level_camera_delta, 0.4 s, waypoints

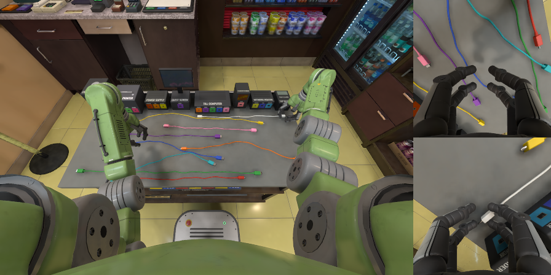R 437 642 537, -14 99 5, -77 -14 62, 20, tips 18 -18 147, 18 18 147, -18 18 147, -18 -18 146. L -311 579 349, 3 100 -2, -50 0 -87, 21, tips 18 18 147, 18 -18 146, -18 -18 147, -18 18 147. Base. Head 0 58. Camera 660, 0 85 53, 100 0 0

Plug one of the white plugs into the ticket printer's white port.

R487498495493554509501t500500500i500500500m500500500r500498501 L500500500500500500501t500501500i500500500m500500500r500500500 B500500500 E499500
